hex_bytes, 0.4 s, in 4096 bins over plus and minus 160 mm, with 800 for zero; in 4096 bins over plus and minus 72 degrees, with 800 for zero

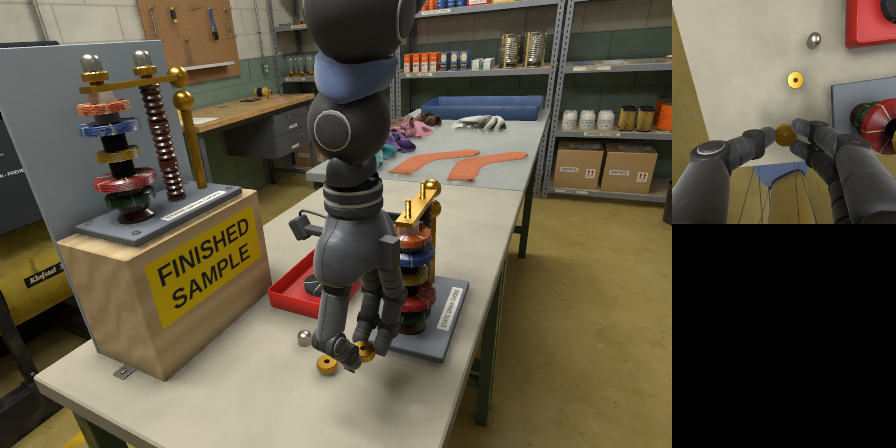R 5 335 390, -1 100 1, 61 0 79, 17, tips 0 -21 176, 15 18 178, -15 18 178. Base. Camera 1306, -3 41 91, 100 8 0

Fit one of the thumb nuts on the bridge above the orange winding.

82E94E3EC8077F76E9FBC800800800800800800800800800800800800
